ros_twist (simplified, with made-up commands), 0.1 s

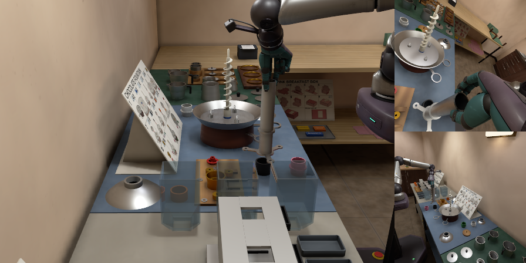R 451 58 298, 0 0 -100, -42 -91 0, 30, tips 15 23 124, 24 68 125, 6 68 125, -10 42 56, -22 41 51. Base. Camera 658 1208 642, 0 -92 -39, -100 1 -1

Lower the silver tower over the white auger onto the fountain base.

twist: {linear: {x: 0.070, y: -0.203, z: 0.112}, angular: {x: -0.08, y: -0.02, z: 0.29}}
gripper: {position: 0.016}
thumb: {thumb_x: 0.000, thumb_y: 0.000, thumb_z: 0.000}
index: {index_x: 0.000, index_y: 0.000, index_z: 0.000}
middle: {middle_x: 0.000, middle_y: 0.000, middle_z: 0.000}
ring: {ring_x: 0.000, ring_y: 0.000, ring_z: 0.000}
little: {little_x: 0.000, little_y: 0.000, little_z: 0.000}
cmd_vel: {linear: {x: 0.000, y: 0.000}, angular: {z: 0.00}}
